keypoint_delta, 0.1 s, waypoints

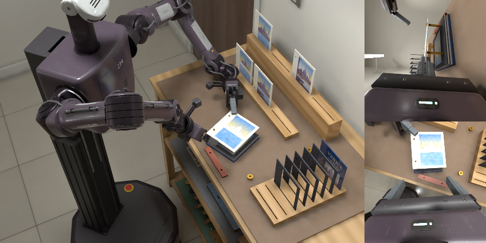R -11 1345 1138, 44 83 35, 72 -9 -68, 110. L 115 1420 1308, 3 6 -100, 0 100 6, 2. Base. Camera 1498, -4 74 67, 100 6 0

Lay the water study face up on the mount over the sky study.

R501500500499499500498502499 L500506499499512502500521501 B500500500
